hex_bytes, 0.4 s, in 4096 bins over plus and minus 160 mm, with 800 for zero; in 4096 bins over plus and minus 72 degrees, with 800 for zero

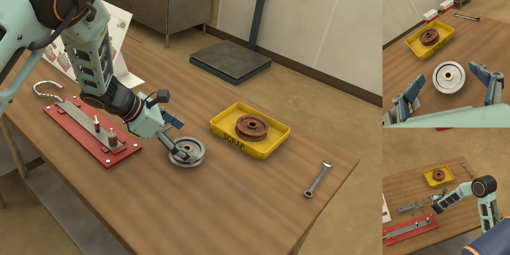R 23 563 630, 71 68 21, 28 1 -96, 125. Base. Camera 619, 4 63 77, 100 -6 0

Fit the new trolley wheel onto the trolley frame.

7B481285C7F580180A1D8800800800
